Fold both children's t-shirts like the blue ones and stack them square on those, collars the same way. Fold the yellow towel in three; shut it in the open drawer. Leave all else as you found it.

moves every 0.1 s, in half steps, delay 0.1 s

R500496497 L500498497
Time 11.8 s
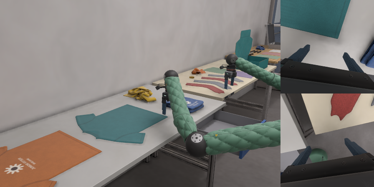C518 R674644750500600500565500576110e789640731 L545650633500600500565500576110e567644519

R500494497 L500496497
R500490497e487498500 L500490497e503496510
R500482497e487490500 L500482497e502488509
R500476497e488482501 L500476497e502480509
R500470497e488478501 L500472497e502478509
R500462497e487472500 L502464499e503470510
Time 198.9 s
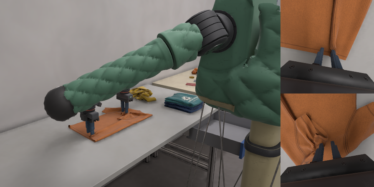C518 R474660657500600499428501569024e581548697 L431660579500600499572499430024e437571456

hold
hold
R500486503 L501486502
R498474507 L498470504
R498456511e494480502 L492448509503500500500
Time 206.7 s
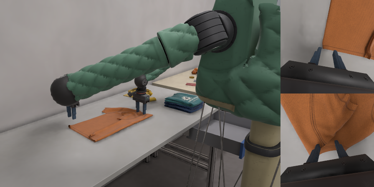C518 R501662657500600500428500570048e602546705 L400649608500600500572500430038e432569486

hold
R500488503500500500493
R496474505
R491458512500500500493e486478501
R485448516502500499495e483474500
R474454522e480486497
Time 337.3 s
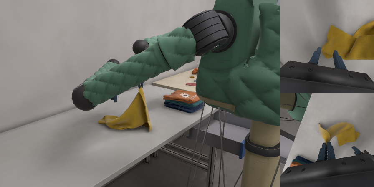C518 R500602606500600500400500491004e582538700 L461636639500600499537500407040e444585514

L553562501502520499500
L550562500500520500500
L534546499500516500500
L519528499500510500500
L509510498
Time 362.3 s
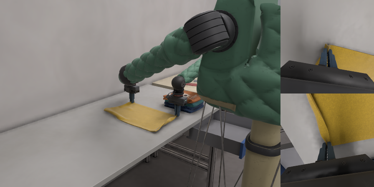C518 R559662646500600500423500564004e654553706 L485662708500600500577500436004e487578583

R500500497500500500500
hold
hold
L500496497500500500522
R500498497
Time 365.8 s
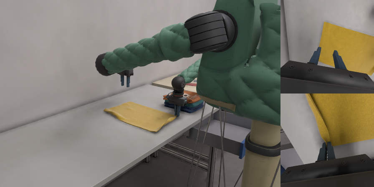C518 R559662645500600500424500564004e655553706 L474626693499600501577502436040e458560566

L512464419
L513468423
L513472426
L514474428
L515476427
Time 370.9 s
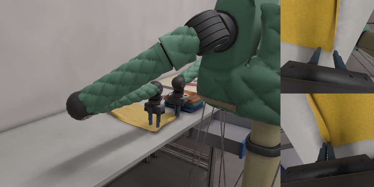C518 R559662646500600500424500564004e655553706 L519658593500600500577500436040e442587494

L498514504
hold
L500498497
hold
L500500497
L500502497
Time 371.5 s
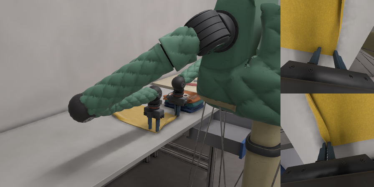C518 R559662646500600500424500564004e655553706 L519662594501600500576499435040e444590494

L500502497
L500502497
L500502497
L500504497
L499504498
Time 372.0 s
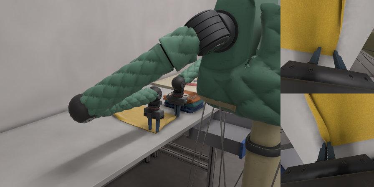C518 R559662646500600500424500564004e655553706 L519664594501600500576499435040e444590494

hold
L500504497
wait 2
L499502498500500500493
L497502500
L495502504
L495502504500500500493
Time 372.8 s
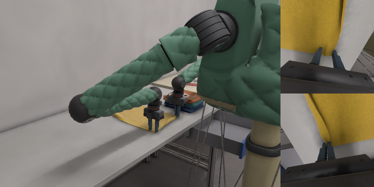C518 R559662646500600500424500564004e655553706 L518664594500600500576500435033e444591494

L492502503
L494502502502500499493
L494502502
L494502502500498500493
L492502503
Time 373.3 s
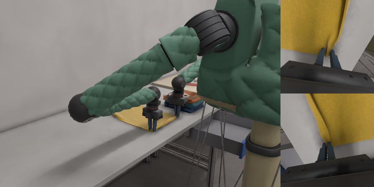C518 R559662645500600500424500564004e655553706 L517664596501600500576500435012e444590494

L496502501500500500495
hold
L500502497500500500497
hold
hold
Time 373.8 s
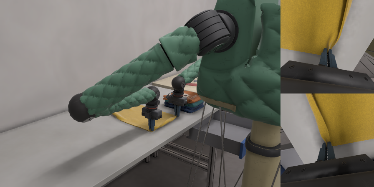C518 R559662645500600500424500564004e655553706 L516664596501600500576500435004e444590494

R499496498 L499500498
R498492501 L499494498
R497484502499500498500 L497486500499500498504
R494478502498500497500 L496478501498500497500
R489472506496500495500 L492468503496500498500
R486466508496500495500 L492462506496500498500
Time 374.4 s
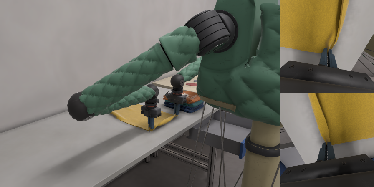C518 R558659647502600499423502564004e655552707 L515661597502600499576498435004e443589495

R482462513496500495500 L489460508496500495500
R479462515495500494500 L484460512495500494500
R476460518495500494500 L478460514495500494500
R474464519495500494500 L476460518495500494500
R471466521495500494500e470482507 L471462521494500495500
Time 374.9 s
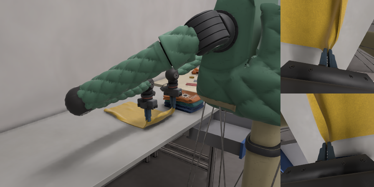C518 R552649651507600494423509564004e652547708 L510650601507600495576492436004e440584497

R469472523495500494500e469482508 L469470523494500495500
R469480525494502492500 L468476524495500494500
R466484525494500492500 L468482524494498492500
R465486526494500492500 L466486525494500492500
R465490526495500494500 L465490526494500492500
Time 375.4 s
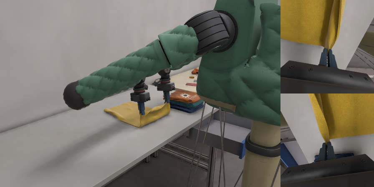C518 R543644659513598489424517563004e645543710 L502644608513599489576483437004e438579501

R465494526495500494500 L465492526495500494500
R466496528495500494500 L465496526495500494500
R467504527495500494500 L465502526495500494500e501494529
R468512524495500494500e452510498 L467510527495500494500e504496532
R468518524495500494500e448512496 L469518525495500494500
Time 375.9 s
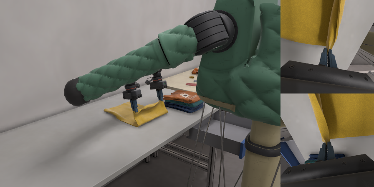C518 R534644667520597484426525562004e637544710 L492644616519597484574475438004e438577506

R469522523495500494500e449514495 L468522524495500494500
R471526521495500494500 L468526521495500494500
R473526520496500495500 L473526520496500495500
R474528522498500497500 L474530519498500497500
R474530519498500497500 L474532519498500497500
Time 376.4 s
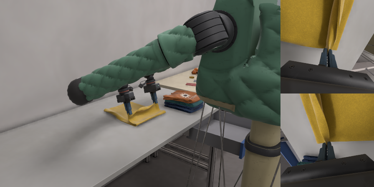C518 R525652674525595479427532561004e626547709 L483651623525595479572468439004e440578512

R479528515 L479530515
R482524513499500498500 L481526511499500498500
R486520511 L484522509
R489516506 L489516506
R492510503 L494510502
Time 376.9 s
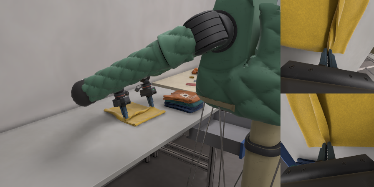C518 R520659678526594478428534560004e619552707 L478659627527594478572465439004e442581516

R496504501 L496504501
hold
hold
L502498499
hold
L500498497
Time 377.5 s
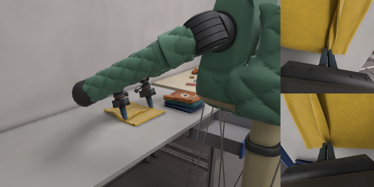C518 R519661679526594478428534560004e618553707 L477661628526594478572466439004e443582517

hold
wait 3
R494496502 L499498498
R489498506 L497498500
R490498507500502500500 L497498500498498501500
R492498506 L497498500
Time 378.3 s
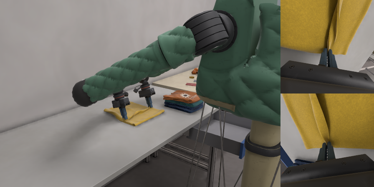C518 R518661680526594478428534560004e617553706 L477661628526594478572466439004e443582518

R495498504 L500498500500500500500
hold
L500496497
hold
hold
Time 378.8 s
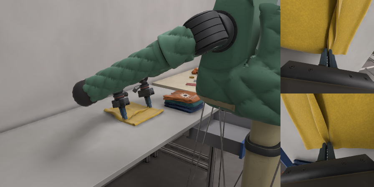C518 R517661681526594478428534561004e616554706 L476661629526594478572466440004e443582518

R499496496502500499522 L500498497500500500522
L498498497503500500500
R499494498503500500500 L496498498504500502500
R497496502506500505500 L496498501505500506500
R490498507510500513500e493496500 L490498507510500513500
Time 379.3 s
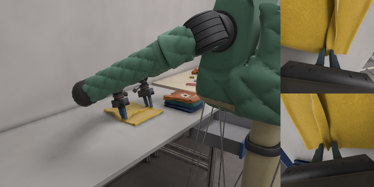C518 R516661681526594479428533561026e616553706 L476661629525594479572467439025e443582517

R486498511512500516500e496496501 L484498512513500515500
R482496513515498517500 L479498515515500517500
R481500514516500518500 L479500518516500518500
R479500515516500518500 L476500518516500518500
R479500515515500517500 L477500517515500517500e499492508
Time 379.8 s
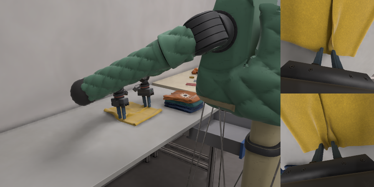C518 R512661685512599490424515564026e619551707 L471661633512599490576485437026e442580516

R479496515512500513500 L477498517512500513500
R481494514510500513500 L477494517508500511500
R482486513 L480484513505500506500
R484478512 L482476513
R489480506 L488482507
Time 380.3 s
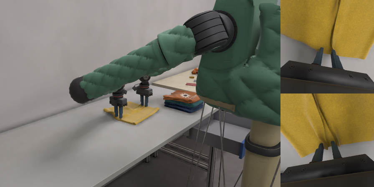C518 R506661689500600500423500564026e620551707 L465660638500600500577500436026e441578516

hold
L500498497
hold
R500494497502500499514 L502494499500500500514
R497482500 L500480503
R494464505 L496464508
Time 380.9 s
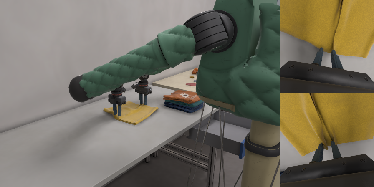C518 R505658690501600500423500564026e619550707 L463658639500600500577500436026e440577517

R487444512501500502500e487482502 L491444519
R477432517e480474503 L488430531
R471440521e470480500 L484440539501500502500
R466458525e465494496 L479460545
R461476531e455502493 L475476553
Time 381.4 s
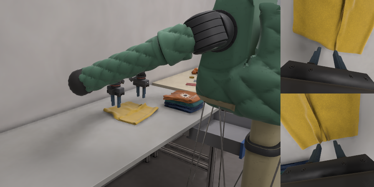C518 R500645695500600501423499564040e618543709 L461645646500600500577500436040e439570522

R453482537e446504490 L472484560
R448486544e440508487 L467488567
R446488542e434508484 L466488568
R455490536 L472492556
R468494524 L480496537
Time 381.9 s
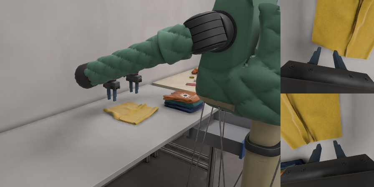C518 R487641706500600500423500564040e607542707 L452641664500600500577500436040e443567538

R486496508 L490494517
R497494500
hold
hold
R498508501498500501500 L499508508502500499500
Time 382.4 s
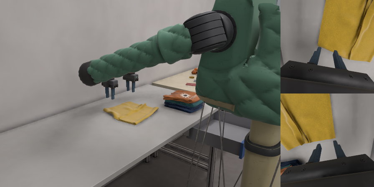C518 R483641710500600501423500564040e603543706 L449641670499600500577500436040e446566543

R494522505497500502500 L498518521503500498500
R492534509497500502500 L499528528503500498500
R490540510496500505500 L501536532505502496500
R492542506496500505500 L502542526505502496500
R496544501497500502500e467534482 L503546518503500498500e538522541
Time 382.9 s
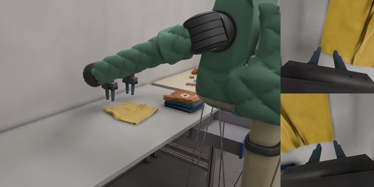C518 R481648712498600498423500564040e602548705 L449647676502600502576500435040e450569549

R496544498 L502546509e536520535
R497544500 L501546504502500499500e538524534
R499536498 L501540502e534520529
R500524497 L500530497
R502510496 L500512497
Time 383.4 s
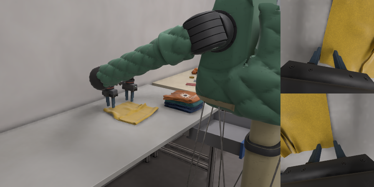C518 R480661713497600496423500564040e598554702 L449661679504600504576499435040e456574553

L500502497
R502496499
hold
hold
hold
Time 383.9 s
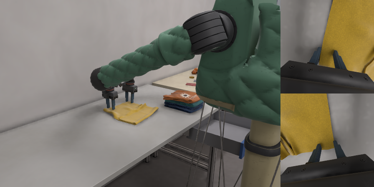C518 R480663713497600496423500564040e598555702 L449663679504600504576500435040e456575553

R500498497
R500500497 L503500498
R500502497 L503502498
R500502497 L500502497
R500504497 L500502497
R500504497 L500504497
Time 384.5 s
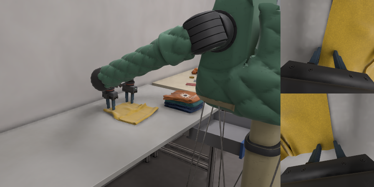C518 R480664713497600496423500564040e597555701 L449663680504600504576500435040e457576554

R500504497
hold
hold
hold
R502502496501500502493 L502502496500500500493
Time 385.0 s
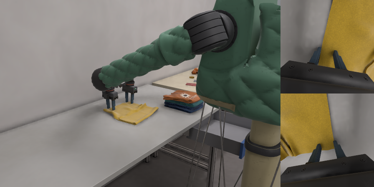C518 R480664713497600496424500564040e597556701 L449664680504600504576500435040e457576554

R505502494 L505502494
R506504491500500500500 L506504491
R508504491500500500493 L507502490501500502493
R510502490500500500493 L509502488
R510502490500500500493 L507504490502500499493
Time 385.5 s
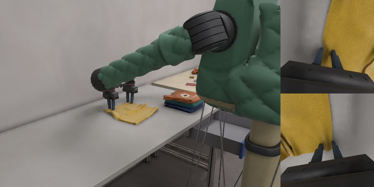C518 R481664712496600496423499564026e598556701 L451664679503600504576500435026e457576553

R507504490500500500493 L507504490
R507504490500500500493 L507504490500500500493
R508502491500500500493 L508504491
R505504494500500500494 L505504494500500500496
R502504496499500498496 L501502494
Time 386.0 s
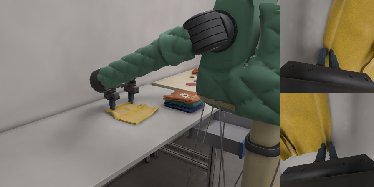C518 R482664710496600496424499565009e600555702 L452664678503600505576501435008e456577551

R502504496499500498497 L499504496499498498497
hold
R502502496500500500497 L499504496500500500500
hold
R500504497 L501504494500500500497
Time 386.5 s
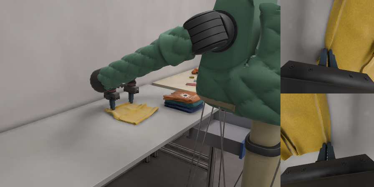C518 R482664710496600496424500565004e600556702 L452664678503600504576500435005e456577552

L501504494500500500504
hold
R500502497500500500504 L499502496
R499498498 L496500498
R494492502 L493492500
R489484506 L490484503
R488474507502498499500 L488476504
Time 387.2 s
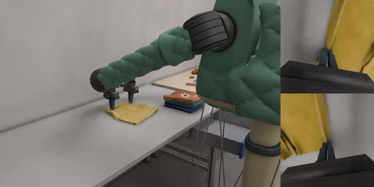C518 R482663711497600496424500565004e600556702 L451663678504600504576500435005e456577552

R488468507 L488470507
R488466507 L488466507
R489466508 L489464506
R490468507 L489468506500498500500
R489468506 L489468506
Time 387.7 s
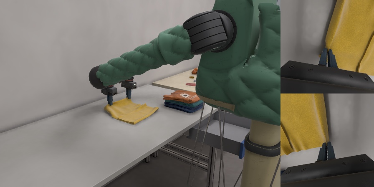C518 R478655714497600496423500564004e598553702 L448655681504600504576500435005e455573553

R489468506 L491468504
R490466507e472492493 L491468504
R490466507 L491466504
R491464504 L492464503
R492466503 L494466502e510482527
